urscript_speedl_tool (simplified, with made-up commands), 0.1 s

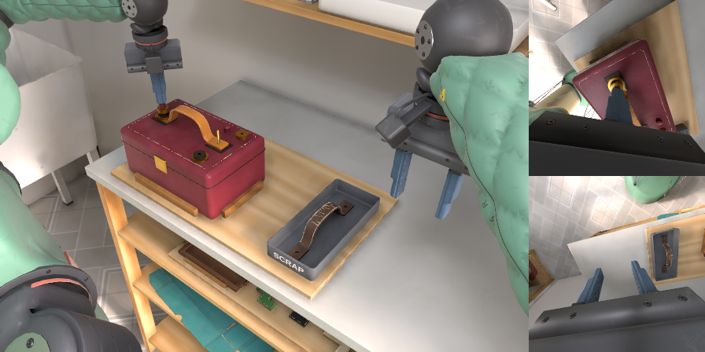R 192 396 450, 0 100 0, -77 0 64, 50. L -231 515 922, 0 100 1, 98 -1 18, 0. Camera 708, -1 63 78, 100 1 0

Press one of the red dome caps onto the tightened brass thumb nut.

right: speedl(in_tool([-0.005, 0.000, 0.002, 0.00, 0.00, 0.00]), a=5)
right: rq_move(138)
left: speedl(in_tool([-0.005, -0.001, -0.057, 0.00, 0.00, 0.00]), a=5)
left: rq_move(255)
